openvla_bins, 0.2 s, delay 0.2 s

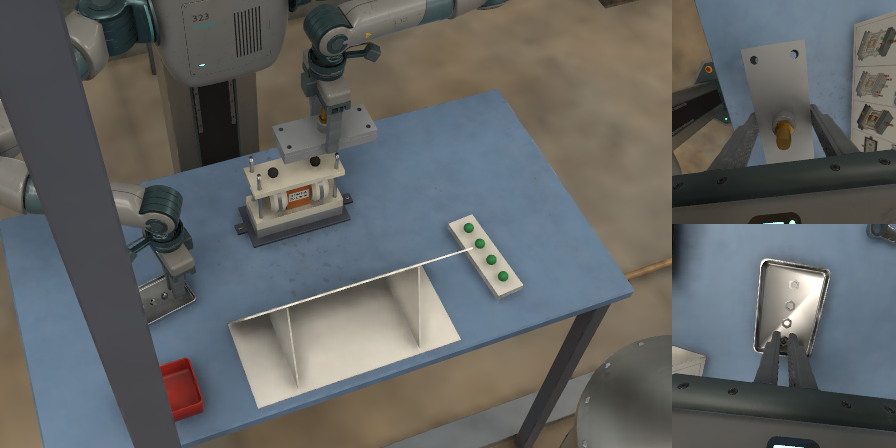R -321 128 1782, -4 59 80, -56 -68 48, 12. L -23 -182 1738, -4 59 81, 37 76 -54, 75. Base. Camera 2420, 3 -59 -81

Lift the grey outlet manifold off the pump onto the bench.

128 128 128 128 128 128 14 163 121 138 128 128 128 100 128 128 128
